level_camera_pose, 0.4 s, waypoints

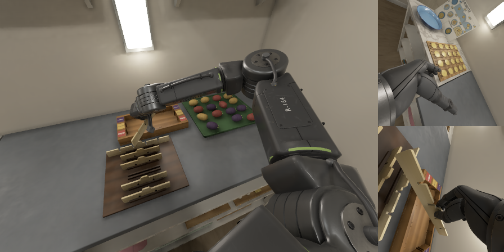R -175 364 458, 14 80 58, -98 3 20, 1, tips 13 32 104, 20 45 105, 6 46 105, -8 35 47, -18 35 43. L -708 302 -99, 19 25 95, 87 -50 -4, 81, tips 13 10 103, 18 -89 104, 3 -90 105, -11 -90 102, -24 -88 86. Base. Head -33 42. Camera 1358, 0 67 74, 100 0 0
R456591364514580558402503520001t500500500i500500500m500500500r500500500l500500500 L323575225519525595587450496081t500500500i500500500m500500500r500500500l500500500 B500500500 E500500

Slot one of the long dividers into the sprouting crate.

R455592378549578538437501578000t502511496i498493497m499495498l501499501
